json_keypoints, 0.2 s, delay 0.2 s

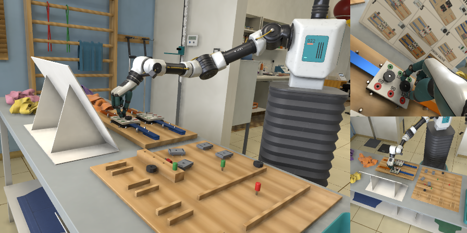R 453 -713 60, 0 0 -100, 87 -50 0, 5, tips 0 32 125, 31 60 126, 7 45 69, -10 42 62, -21 41 56. Base. Camera 1344 -165 315, -91 -32 -24, -35 93 7
{"arm": {"points": [452.5, -713.6, 179.9, 442.2, -706.9, 59.9, 463.7, -719.4, 60.0], "thumb": [-0.2, 32.5, 124.6], "index": [30.9, 60.1, 125.6], "middle": [6.8, 44.7, 69.3], "ring": [-10.1, 41.8, 61.8], "little": [-21.4, 41.2, 55.6]}, "base": [0.0, 0.0, 0.000]}

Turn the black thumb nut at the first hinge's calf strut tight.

{"arm": {"points": [452.5, -713.4, 180.2, 444.2, -707.9, 60.2, 461.8, -718.1, 60.3], "thumb": [11.9, 42.2, 124.4], "index": [23.8, 48.2, 122.1], "middle": [6.8, 44.7, 68.5], "ring": [-10.2, 41.7, 60.9], "little": [-21.4, 41.2, 55.2]}}
